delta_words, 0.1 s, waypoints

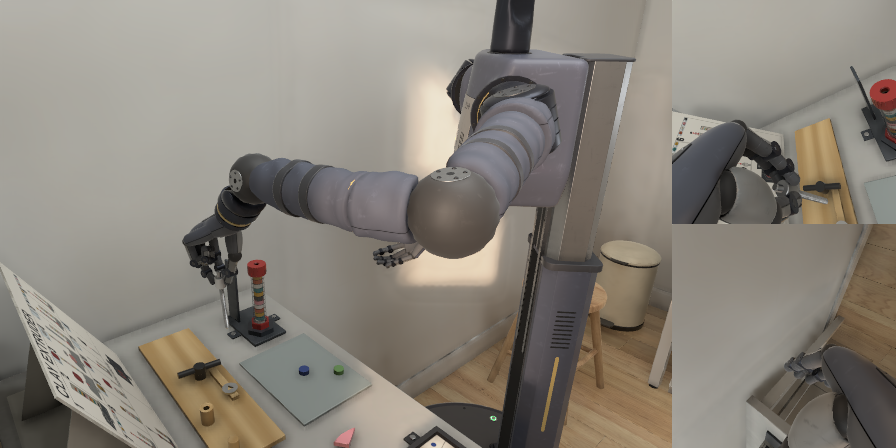R 125 542 1222, -97 -11 -22, -17 95 27, 96, tips 15 -12 123, 21 106 124, 4 106 125, -13 107 122, -28 104 102. L -194 409 762, 0 100 0, 83 0 -56, 7, tips 16 -34 124, 23 -52 124, 6 -60 126, -10 -41 57, -21 -41 52. Base. Camera 638, 0 38 93, 100 0 0

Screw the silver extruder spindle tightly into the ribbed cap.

R right 0 tipaway 0t500500500 L right 11 up 23 away 64 ccw 13 close 7t500487496i499503499m500509496r499500500l500499499 B500500500
